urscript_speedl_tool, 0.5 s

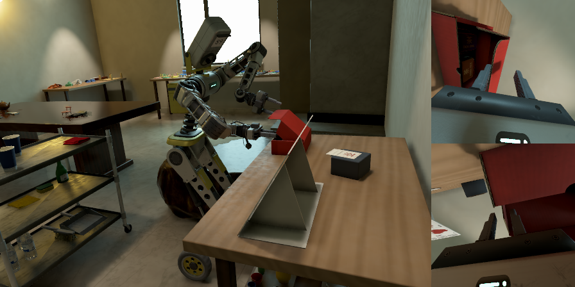R 246 435 1478, 92 8 -38, 38 2 93, 30. L 289 345 1631, 86 35 -36, 32 -94 -14, 50. Base. Camera 537, -2 30 96, 100 8 0

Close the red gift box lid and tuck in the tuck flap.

speedl(in_tool([0.001, -0.001, 0.059, -0.01, -0.01, -0.01]), a=5) # right
rq_move(186) # right
speedl(in_tool([0.000, 0.000, 0.000, 0.00, 0.00, 0.00]), a=5) # left
rq_move(140) # left
set_base([0.000, 0.000, 0.000])
